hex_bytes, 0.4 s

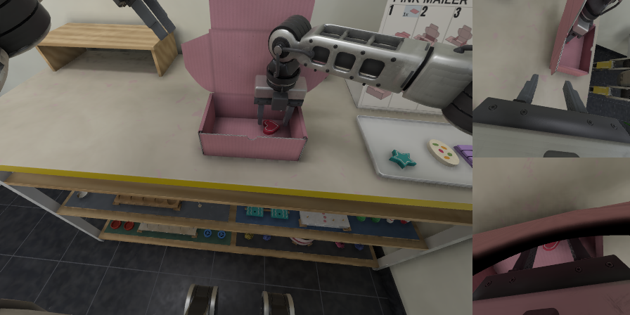R 99 335 415, 1 99 14, 100 0 -9, 58. L -159 145 498, 56 82 -10, -6 -9 -99, 50. Base. Head 5 50. Camera 370, 0 77 64, 100 0 0

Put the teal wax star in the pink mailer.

8798124EE80080080079A8008008008008008008BB800800800800800
